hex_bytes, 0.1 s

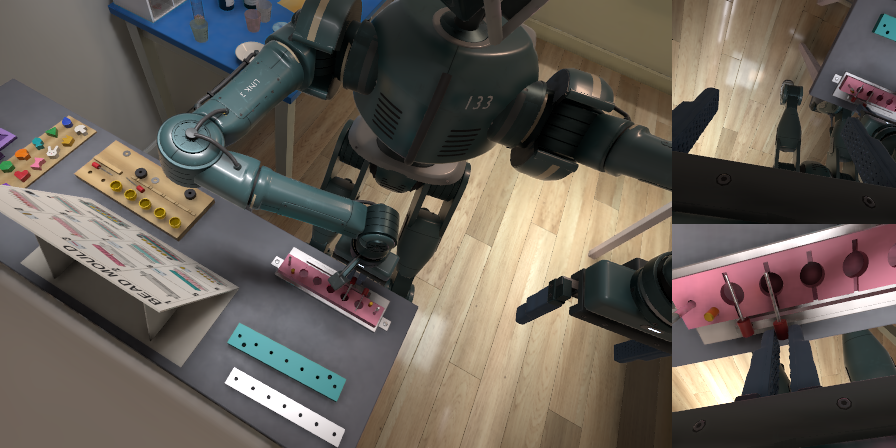R 137 727 292, 0 100 0, -88 0 48, 10. L 337 414 109, 1 100 0, -94 1 35, 110. Base. Camera 773, 11 86 49, 99 -13 0

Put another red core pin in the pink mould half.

8027FF826800800800ECD800800800800800800000800800800
